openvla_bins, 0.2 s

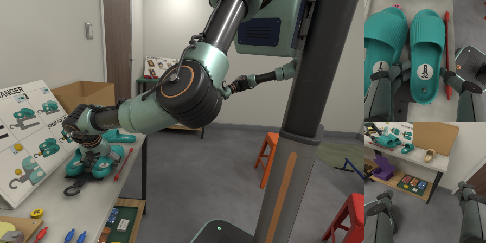R 143 -114 1187, -88 47 -4, -31 -52 79, 126, tips 0 -75 146, 12 74 147, -12 74 147. L -271 147 714, -5 63 78, 100 7 1, 54, tips 0 36 146, 12 -35 148, -12 -35 147. Base. Camera 430, 7 -94 -34

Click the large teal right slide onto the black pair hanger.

128 128 128 128 128 128 255 128 128 128 128 128 128 128 128 128 128 132 129 128 128 128 109 128 142 130 128 114 130 128 118 130 128 128 128
